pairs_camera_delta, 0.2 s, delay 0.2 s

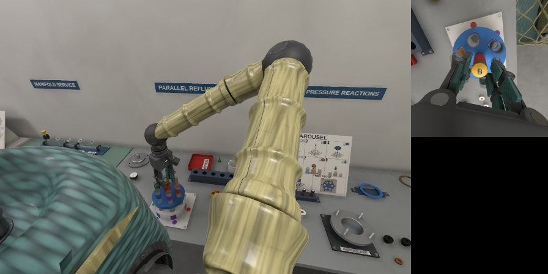R -174 187 835, 4 85 53, -66 42 -62, 38. Base. Camera 789, -4 -84 -54

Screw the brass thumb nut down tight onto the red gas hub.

position x=+0 y=+0 z=+0 rotation rx=-2.0 ry=-40.8 rz=-25.5
